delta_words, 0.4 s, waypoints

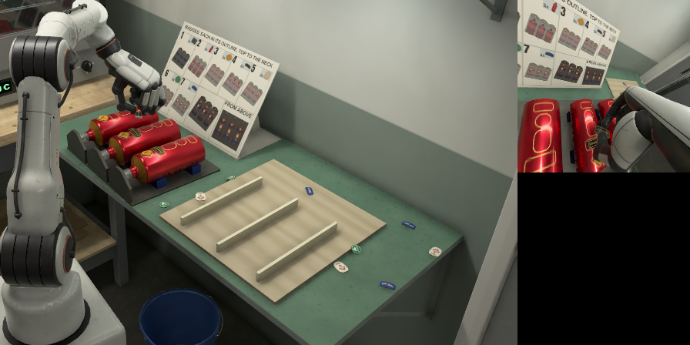R -270 805 1478, -6 100 -5, 100 6 -1, 3, tips 25 47 154, 26 80 157, 9 63 93, -14 60 83, -31 58 75. Base. Camera 949, 4 55 84, 100 -7 0

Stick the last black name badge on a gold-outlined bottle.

R left 77 down 13 away 62 tipaway 1 ccw 14 tipleft 1 close 3t501504499i501496498m500500500r500500500l501500499 B500500500
